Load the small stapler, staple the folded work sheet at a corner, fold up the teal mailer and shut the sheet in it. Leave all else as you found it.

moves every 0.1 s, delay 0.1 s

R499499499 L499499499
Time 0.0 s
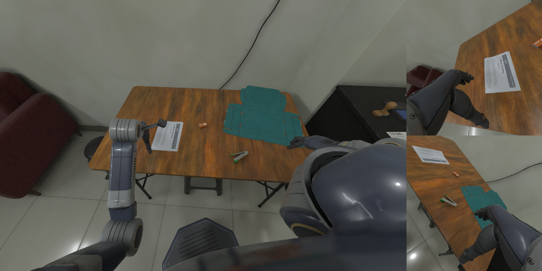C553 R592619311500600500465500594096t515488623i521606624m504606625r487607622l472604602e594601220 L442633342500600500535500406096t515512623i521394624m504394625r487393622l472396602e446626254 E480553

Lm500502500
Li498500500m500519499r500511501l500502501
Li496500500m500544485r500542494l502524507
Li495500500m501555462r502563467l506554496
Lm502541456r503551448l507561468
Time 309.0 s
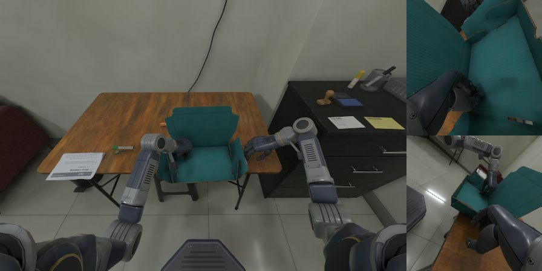C548 R559642343482598501402482504034t515522624i521571626m504571626r487572622l473574609e591617273 L480653353490598517416501446000t515461624i522449626m504449624r488449621l472451609e443630264 E500548

R479487498
R478490498e498499503 Li497520491r500501500
R477492498m500502501
R479495498
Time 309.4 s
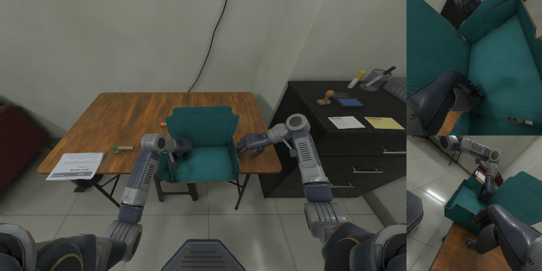C548 R549638342483598501402483504034t515522624i521571626m504570624r487572622l473574609e589617274 L480653353490598517416501446000t515461624i521449626m504449624r488449621l472451609e443630264 E500548

R481498499m500503501
R483501499500500501500
R485504499
R485506498500500502500m500504501
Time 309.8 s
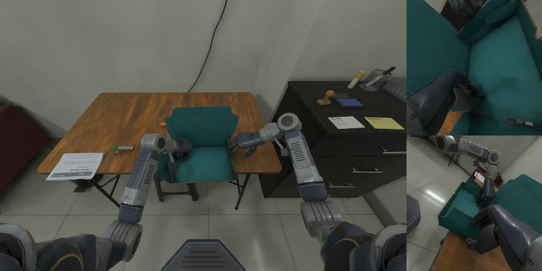C548 R542637342482598501402482504033t515522624i521571626m504570625r487572622l473574609e587618274 L479653353490598517416501446000t515461624i521449626m504449624r488449621l472451609e443630264 E500548

R486508498500500503500
R487511499500500503500m500504501
R488513499500499503500i500504500
R491515499500499501500i500506500m500503501
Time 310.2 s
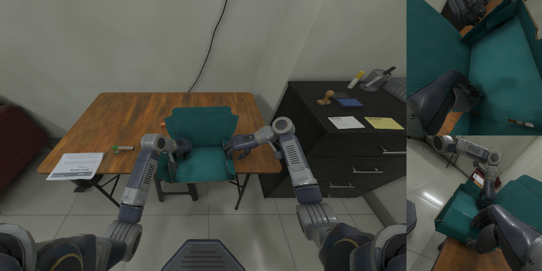C548 R536641342477597501403477504032t515522624i521567625m504571625r487572622l473574609e584620273 L479653353490598516416501445000t515461624i521449626m504449624r488449621l472452609e443630264 E500548

R492516499500500498500i500508501
R494517499500500494500
R497516499500500491500i500506501m499504502 Li499519491r500501499l502501500
R500515499500500490500i500500501
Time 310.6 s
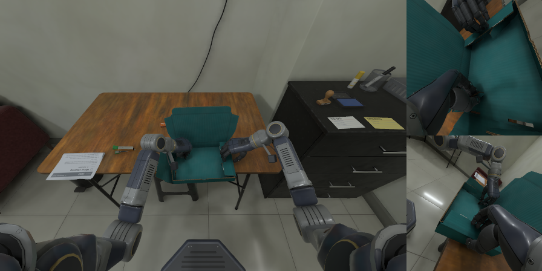C548 R534646342481598501402481504035t515522624i521574625m504570624r487572622l473574609e583621273 L479653353490598516416501446000t515461624i521449626m504449624r488449621l472452609e444630264 E500548

R501516499499500489500i500498500
R502516500i500496500m500506505 Lt504473488i500518492l501502499
R503517500498500494500i500495500m500505504
Ri500495500
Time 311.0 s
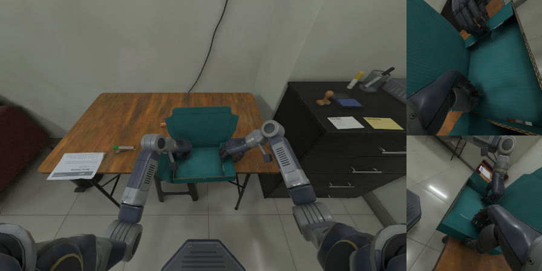C548 R534647343489599502401489503035t515522624i521575625m504570623r487572622l473574609e584621275 L480653354490598517416501446000t514461624i519449626m504449624r488448621l472451610e444630265 E500548

Ri500494500m499506505
R503517499498500497500i500493500
R502514499498500499500
R502511499498500502500i500492499m500508505
